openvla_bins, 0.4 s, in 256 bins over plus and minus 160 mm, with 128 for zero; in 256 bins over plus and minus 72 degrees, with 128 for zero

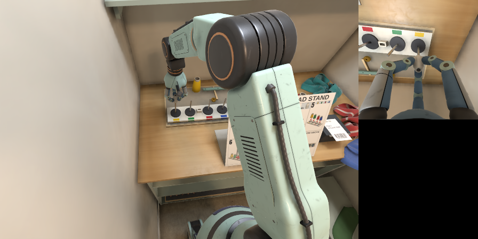R -18 -104 757, -1 57 82, -95 -28 17, 17, tips 0 -17 147, 15 8 147, -14 8 147. Base. Camera 707, 0 -58 -81

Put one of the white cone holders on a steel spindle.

128 135 138 128 128 128 4 128 128 128 128 128 128 128 128 128 128 128 128
